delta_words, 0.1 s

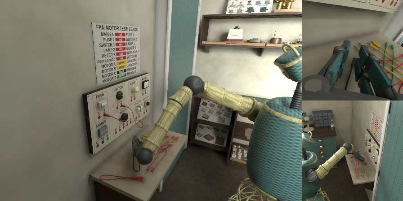R -81 653 967, -25 32 91, 96 -1 27, 21. Base. Camera 1500, 1 34 94, 100 -2 0

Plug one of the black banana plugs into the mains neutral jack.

R left 19 down 15 away 12 tipaway 2 cw 8 tipleft 1 B500500500
